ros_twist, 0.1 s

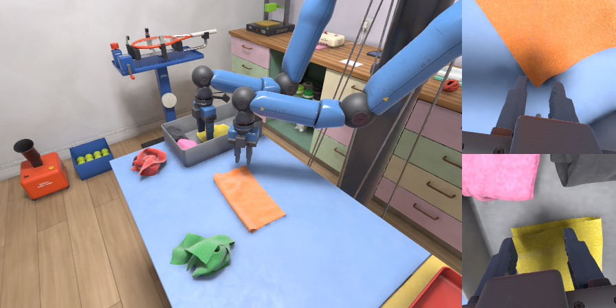R 479 -362 62, 6 0 -100, 0 -100 0, 56. L 445 -154 47, 3 2 -100, 64 -77 0, 29. Base. Camera 850 402 607, -42 -66 -62, -83 56 -3

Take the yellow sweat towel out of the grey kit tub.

right_twist: {linear: {x: -0.002, y: -0.007, z: -0.027}, angular: {x: -0.01, y: 0.04, z: 0.00}}
right_gripper: {position: 0.056}
left_twist: {linear: {x: 0.002, y: -0.001, z: -0.021}, angular: {x: 0.00, y: 0.00, z: 0.00}}
left_gripper: {position: 0.029}
cmd_vel: {linear: {x: 0.000, y: 0.000}, angular: {z: 0.00}}
